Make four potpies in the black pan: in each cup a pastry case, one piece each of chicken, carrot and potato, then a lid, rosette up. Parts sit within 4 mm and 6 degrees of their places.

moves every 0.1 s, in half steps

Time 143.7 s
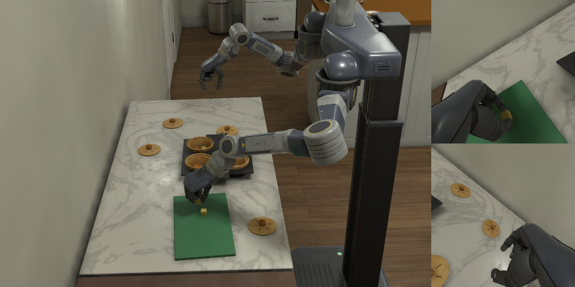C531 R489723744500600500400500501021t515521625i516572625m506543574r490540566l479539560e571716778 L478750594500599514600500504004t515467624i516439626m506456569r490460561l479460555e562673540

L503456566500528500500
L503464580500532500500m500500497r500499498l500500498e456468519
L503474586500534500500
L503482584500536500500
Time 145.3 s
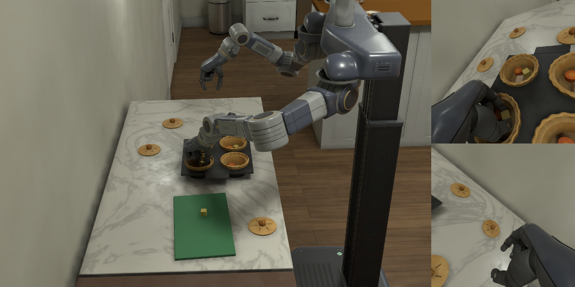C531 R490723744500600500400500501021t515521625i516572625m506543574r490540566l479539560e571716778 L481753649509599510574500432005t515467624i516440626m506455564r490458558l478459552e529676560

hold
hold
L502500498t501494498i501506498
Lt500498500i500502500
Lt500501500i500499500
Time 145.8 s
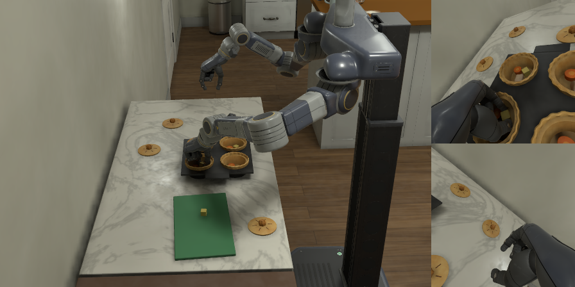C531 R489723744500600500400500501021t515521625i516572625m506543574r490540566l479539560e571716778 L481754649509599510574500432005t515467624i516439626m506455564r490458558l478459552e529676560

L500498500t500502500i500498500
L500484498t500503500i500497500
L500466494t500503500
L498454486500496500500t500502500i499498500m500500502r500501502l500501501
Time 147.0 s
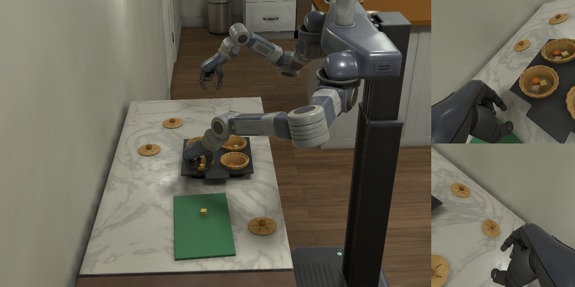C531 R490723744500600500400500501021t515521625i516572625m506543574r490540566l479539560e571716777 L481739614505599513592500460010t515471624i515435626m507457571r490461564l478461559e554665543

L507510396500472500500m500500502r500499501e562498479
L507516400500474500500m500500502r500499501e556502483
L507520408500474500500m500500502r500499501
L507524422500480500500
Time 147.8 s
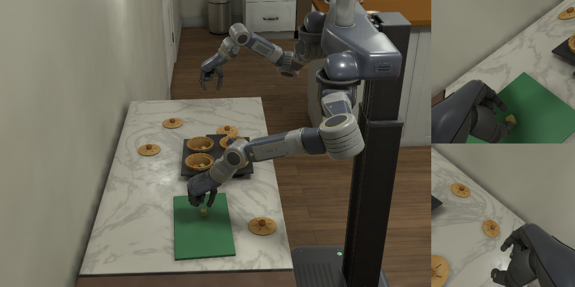C531 R489723744500600500400500501021t515521625i516572625m506543574r490540566l479539560e571716778 L482749583501599514599500489010t515471624i515435626m507457574r490460566l479461560e572669538

Le496496500
hold
hold
L502510500t500503500i500497500
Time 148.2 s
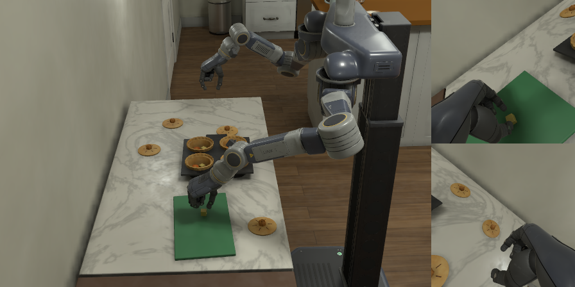C531 R489723744500600500400500501021t515521625i516572625m506543574r490540566l479539560e571716777 L482749583501599513599500489010t515471624i515435626m507457574r490460566l479461560e571668538

L502520500t500504500i500496500
L502524500
L502520500
L502510502
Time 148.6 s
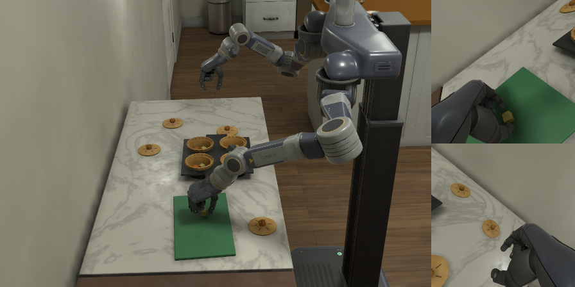C531 R489723744500600500400500501021t515521625i516572625m506543574r490540566l479539560e571716777 L482754583501599513599500489016t514475624i515431626m507457574r490460566l479461560e571672538

L502502502
hold
hold
Lt501490500i501510500
Lt501496499i500505499
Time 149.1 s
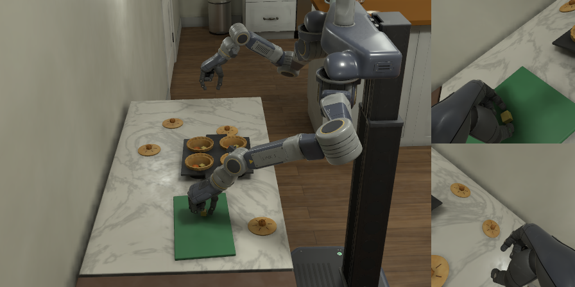C531 R489723744500600500400500501021t515521625i516572625m506543574r490540566l479539560e571716777 L482755583501599513599500489014t515474625i515433626m507457574r490460566l479461560e570672538

Lt501491498i501510497m500500498r500500498l500500498
Lt500496500i500506500m500500501r500500501l501500500
Lt500503501i500499501r500500501
Lt500499499i500502499m499500500r500500501
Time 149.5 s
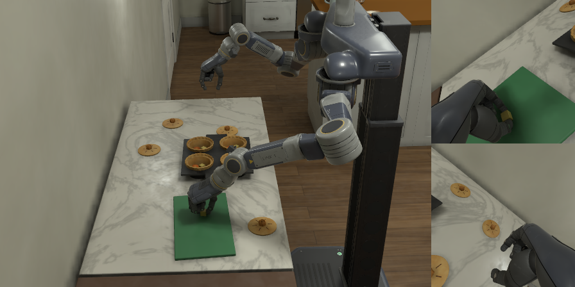C531 R489723744500600500400500501021t515521625i516572625m506543574r490540566l479539560e571716777 L482755583501599513599500489006t515469625i515439626m507457574r490460566l479461559e570672538

Lt501495498i501505497m500500497r500500497l500500498
L502500500t500491498i501508498
L502492500m500500497l500500497
L504478502500502500500m500500497r500500497l501500497
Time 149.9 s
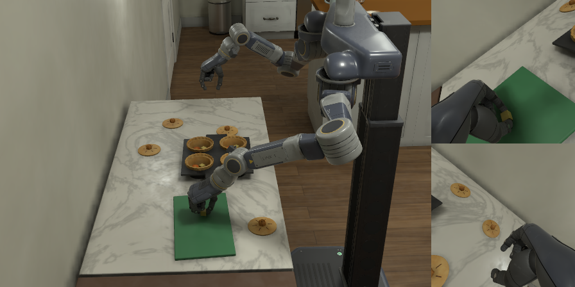C531 R489723744500600500400500501021t515521625i516572625m506543574r490540566l479539560e571716777 L482754583501599513599500489005t515468624i516440625m507457571r490460563l479461557e571672538

L510464516500506500500i501508498m500500497
L521458538500512500500m500500497r500500497l500500498e502470502
L527460562500516500500m500500497r500500497l500499498e494472504
L533466580500520500500e488478504
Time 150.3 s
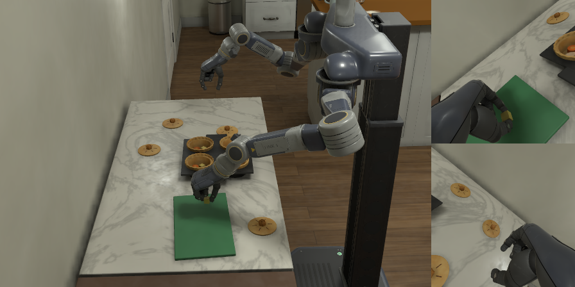C531 R490723744500600500400500501021t515521625i516572625m506543574r490540566l479539560e571716778 L486746590502599513598500481005t515468624i516441626m507456568r491460560l479461554e571666538

L537472587502524500500t501493498m500500497r499499498e478482508
L539480591502526498500m500499498l500499499
L539484593500526498500
L539488593500526500500
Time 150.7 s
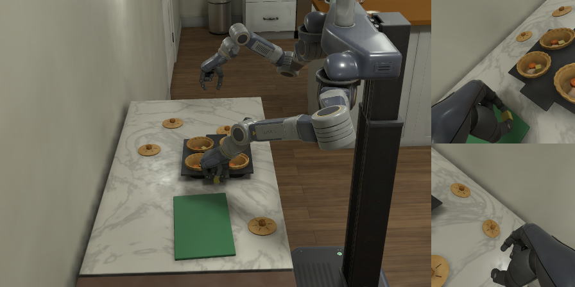C531 R489723744500600500400500501021t515521625i516572625m506543574r490540566l479539560e571716778 L494741610505599513593500463005t515468624i516441626m507455565r490459558l479459553e566663540

L541494591500526500500i501507498r500498499e452508515
L541496591502526500500e446508519
L539500591502526500500e440514521
L539506593502526500500e432524527
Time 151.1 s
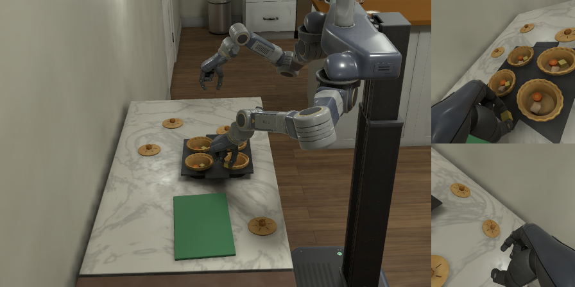C531 R489723744500600500400500501021t515521625i516572625m506543574r490540566l479539560e571716778 L503741631508599512583500445005t515468624i516441626m507455565r490457557l479459553e554666543

L537516585500522500500
L533524572500518500500
L527530554500512500500
L518538532500508500500
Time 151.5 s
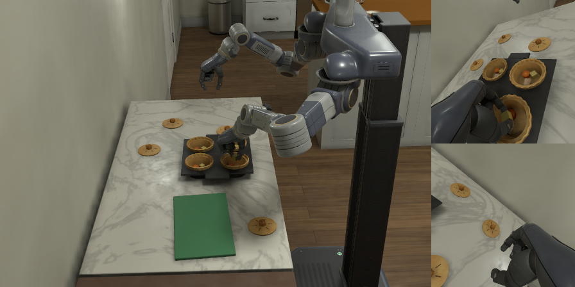C531 R489723744500600500400500501021t515521625i516572625m506543574r490540566l479539560e571716777 L510746647510599510575499434005t515468624i516441626m507455565r490457557l479459553e541675550

L510540514
L506534506
L504522502
hold
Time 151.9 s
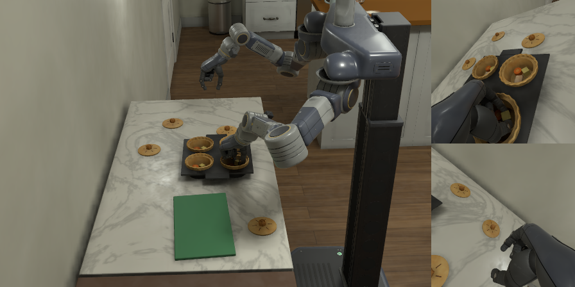C531 R489723744500600500400500501021t515521625i516572625m506543574r490540566l479539560e571716778 L511753649510599510574500432005t515468624i516441626m507455565r490457557l479459553e540683551

hold
hold
L502500500t501496499i501504499
Lt500501500i500501500
Lt500502500i500498500
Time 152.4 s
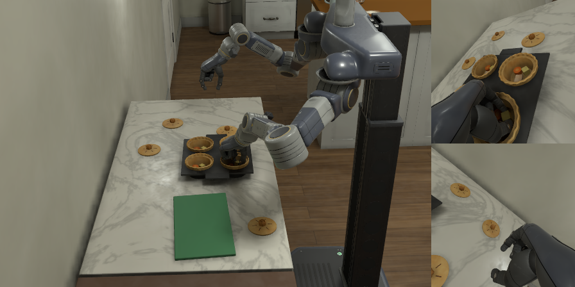C531 R489723744500600500400500501021t515521625i516572625m506543574r490540566l479539560e571716777 L511753649510599510574500432006t515469624i516440626m507455565r490457557l479459553e540683551

L502498498t500503500i500497500
L500482498i499497500e496478500
L500464494i499497500e498460498
L500452486500490500500t500499500i499497500m500500502r500502504l500501503e510464490
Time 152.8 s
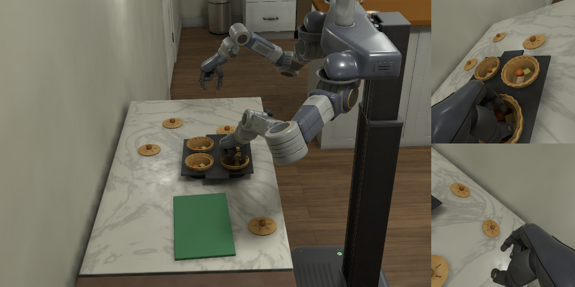C531 R489723744500600500400500501021t515521625i516572625m506543574r490540566l479539560e571716777 L511750649510599510574500432010t515472624i515437626m507455565r490457557l479459553e540679551

L502448476498478500500t500499500m500503505r500501504l500501504e520474484
L505458462498470500500m500502505r500500504l500501503e532482480
L507470454498466498500m500500503r500500503l500500502
L509480450498464498500m500500502l500500502
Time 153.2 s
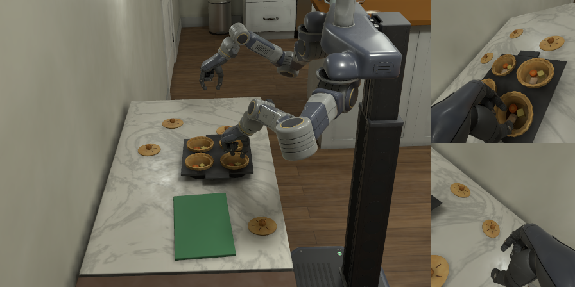C531 R489723744500600500400500501021t515521625i516572625m506543574r490540566l479539560e571716778 L511740641508599511586499449010t515471624i515435626m507457570r490458562l478460556e547674546

L511486450496462500500m500500502r500500502
L511490452496462500500r500500502l500500502
L511492452498464498500m499500502l501500501e534500486
L511494454498464498500m499500502l501500501e528500490
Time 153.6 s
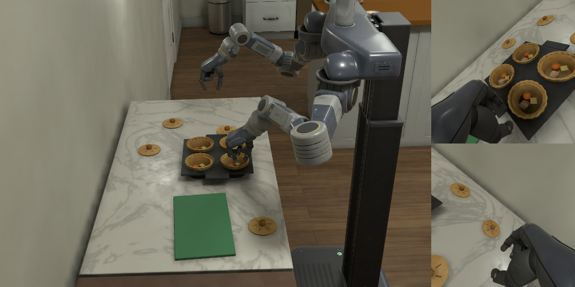C531 R489723744500600500400500501021t515521625i516572625m506543574r490540566l479539560e571716777 L513738630506599511597497476010t515471624i515435626m507457572r490459565l478460559e556676542

L509496454496464498500r500501501e520502494
L509498456496464498500m500499502l500501501e518504492
L511498456496464498500r500501501e516504494
L511500458496464500500e512508496
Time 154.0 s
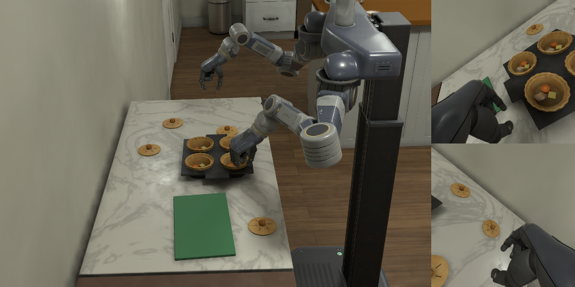C531 R489723744500600500400500501021t515521625i516572625m506543574r490540566l479539560e571716778 L515737620504599510600496504010t515471624i515435626m506457574r490460566l478461560e561676540

L511500458496464500500e510504496
L511500458498464498500
L511502458498464498500
L509502460496464498500
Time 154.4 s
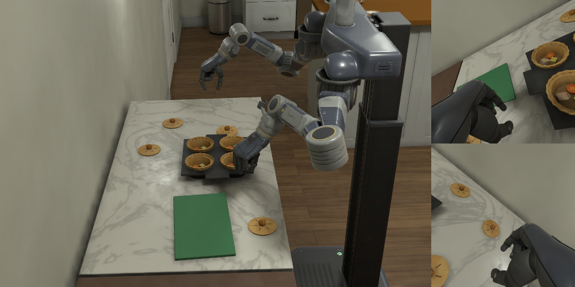C531 R489723744500600500400500501021t515521625i516572625m506543574r490540566l479539560e571716777 L517738611502600509595495532010t515471624i515435626m506457574r490460566l478461560e564678539

L509502460496464498500
L509504460496464500500e502506498
L511504458496464500500e504506500
L511504458498464498500e508508500
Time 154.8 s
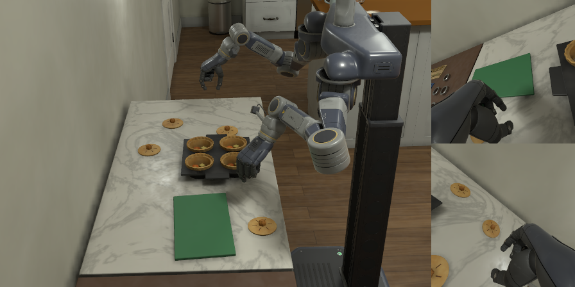C531 R489723744500600500400500501021t515521625i516572625m506543574r490540566l479539560e571716777 L519738602500600507582496557010t515471624i515435626m506457574r490460566l478461560e565680539

L511506458498464498500e508508500
L511506458496464498500
L511506456496464498500
L511508456496464498500
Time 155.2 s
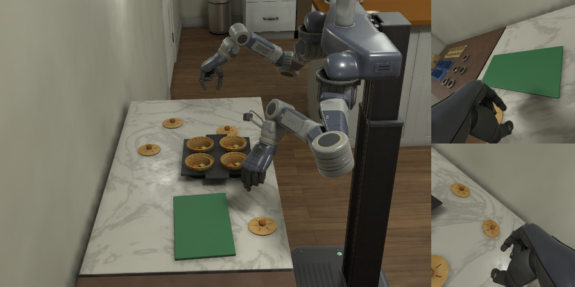C531 R489723744500600500400500501021t515521625i516572625m506543574r490540566l479539560e571716778 L521740592500600505563496578010t515471624i515435626m506457574r490460566l478461560e568682539

L511508456496464500500e504492500
L511510456498462500500e502474498
L511512454498464498500e502470500
L511514454496464498500e502470496
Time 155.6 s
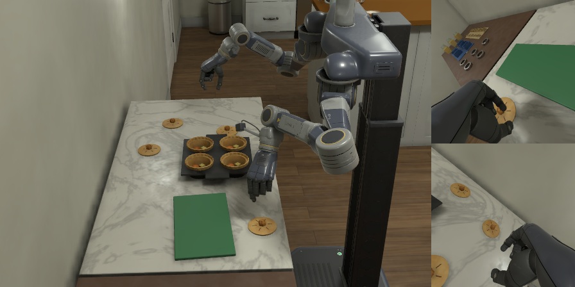C531 R489723744500600500400500501021t515521625i516572625m506543574r490540566l479539560e571716777 L523742582499600503539497592010t515471624i515435626m506457574r490460566l478461560e570679538

L511516452496464498500e506486498
L513520452498464498500
L513524454498466500500
L510524466498474500500
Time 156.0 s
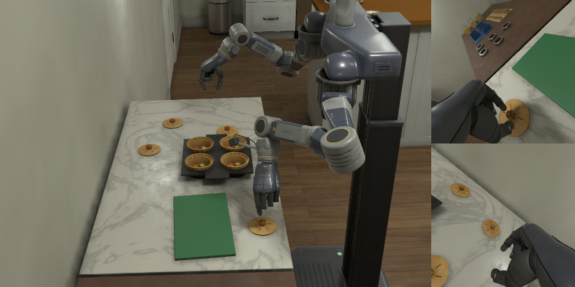C531 R489723744500600500400500501021t515521625i516572625m506543574r490540566l479539560e571716777 L525747571500600501512499599010t515471624i515435626m506457574r490460566l478461560e574679537

L506524482498482500500
L502514494498490500500
hold
L502500500
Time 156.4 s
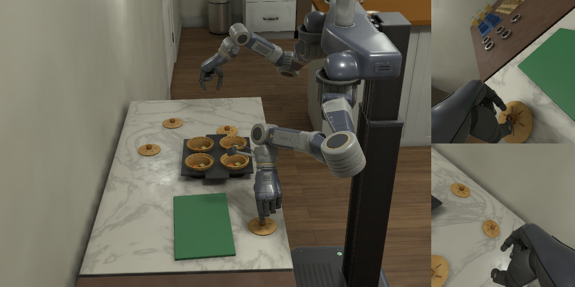C531 R489723744500600500400500501021t515521625i516572625m506543574r490540566l479539560e571716777 L526750569500600500503500600010t515471624i515435626m506457574r490460566l478461560e574682538

hold
hold
L502498500
L502504500t500508500i500493499
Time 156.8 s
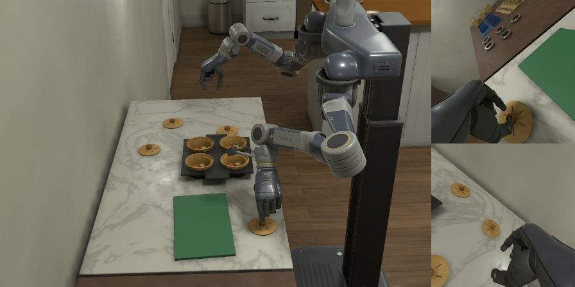C531 R489723744500600500400500501021t515521625i516572625m506543574r490540566l479539560e571716777 L526750569500600500503500600010t515471624i515434626m506457574r490460566l478461560e574682538

L502516500
L502522500i500494500
L502520500e492508504
L502516502e492500500
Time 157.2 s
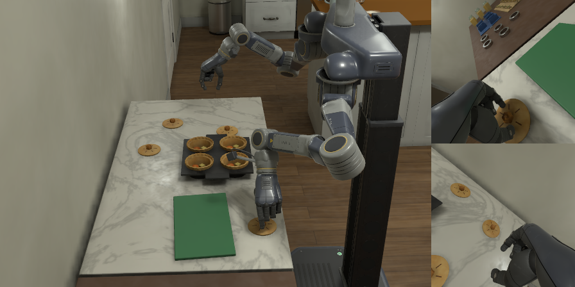C531 R489723744500600500400500501021t515521625i516572625m506543574r490540566l479539560e571716777 L526755569500600500504500600021t515479624i515427626m506457574r490460566l478461560e573683538

Le496502500
L502500500
hold
hold
Lt500492500i500509500
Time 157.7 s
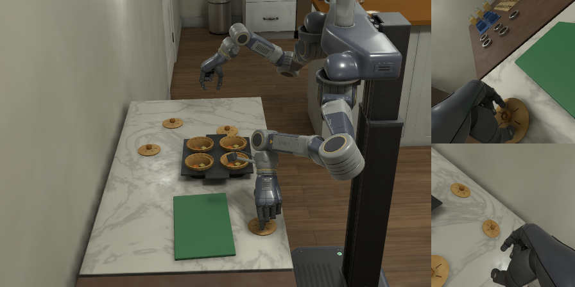C531 R489723744500600500400500501021t515521625i516572625m506543574r490540566l479539560e571716778 L526755569500600500503500600021t515479624i515428626m506457574r490460566l478461560e573684538

Lt500488500i500513500
Lt500488500i501513500
Lt500491500
Lt501500500i501504499
Lt501496498i501508497m500500498r500500498l501499498
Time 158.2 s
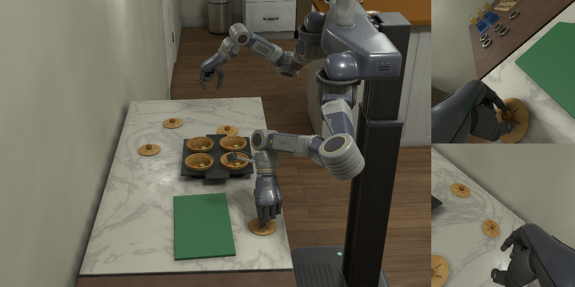C531 R489723744500600500400500501021t515521625i516572625m506543574r490540566l479539560e571716778 L526755569500600500503500600007t515469625i515438627m506457574r490460566l478461560e573684538

L502492500m500500497r500500497
L502478502500502500500t500491498i501508498m500500497l501500497
L498462518500506500500m500500497r500500497l500500497
L493450542500512500500e454464505
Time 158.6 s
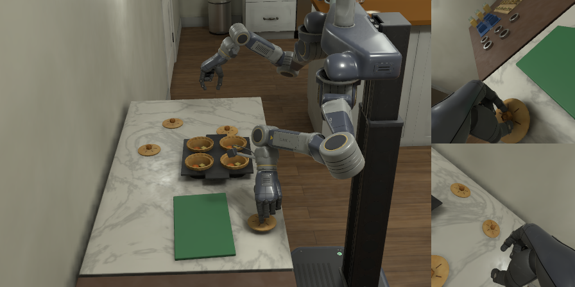C531 R489723744500600500400500501021t515521625i516572625m506543574r490540566l479539560e571716778 L526751570500600500506500600007t515470625i516439626m506456571r490460563l479461557e572682538

Re498500498 L487450564500518500500t501493498i501508498m500500497r500500497l500500498e418440515
L483458580500522500500e394430532
L481466590500526500500m500500497r500499498l500499498e383430552
L479472594500526500500e385440564
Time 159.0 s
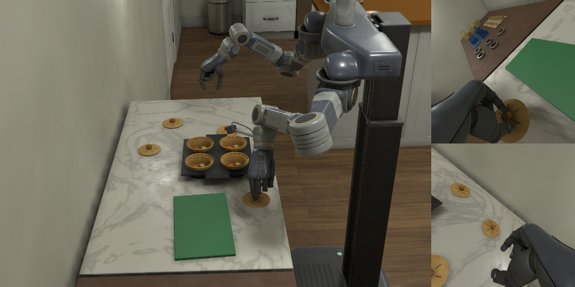C531 R489723744500600501400500501021t515521625i516572625m506543574r490540566l479539560e571716777 L522741587500600500522500598007t515470624i516440626m506456568r490460560l479460554e550668545

L481476594502526500500e399452573
L481480594502528498500e409454583
L479484596500530500500e417464585
L479488596500528500500e427488585
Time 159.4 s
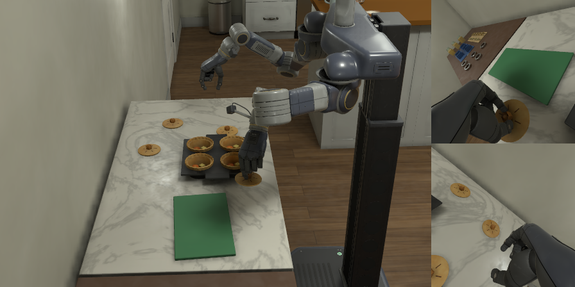C531 R489723744500600501400500501021t515521625i516572625m506543574r490540566l479539560e571716777 L517737608500600500542500591006t515470624i516440626m506456567r490459559l478460553e529658563

L479490596502528500500e441486587
L479494596502528500500e449478591
L481498594500526500500e455492587
L481502588500522500500e463508575
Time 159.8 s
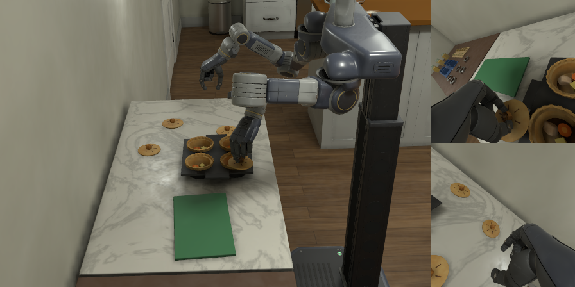C531 R489723744500600500400500501021t515521625i516572625m506543574r490540566l479539560e571716777 L512736630500600499560500580006t515470624i516440626m506456567r490459559l478460553e517655583

L483506578502518500500e473516562
L487512564502516500500e481514554
L491516544502512500500
L494518526502508502500
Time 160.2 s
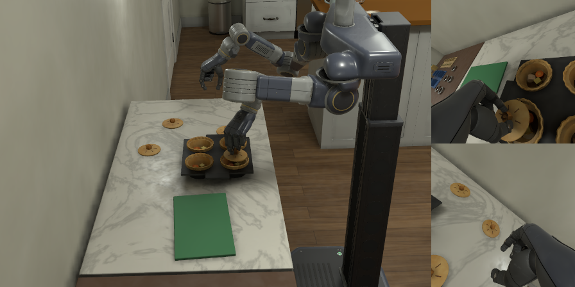C531 R489724744500600500400500501021t515521625i516572625m506543574r490540566l479539560e571716777 L509738645501600500569500572006t515469624i516441626m506456567r490459559l478460553e512659595

L500514512
L502506502500502500500
hold
hold
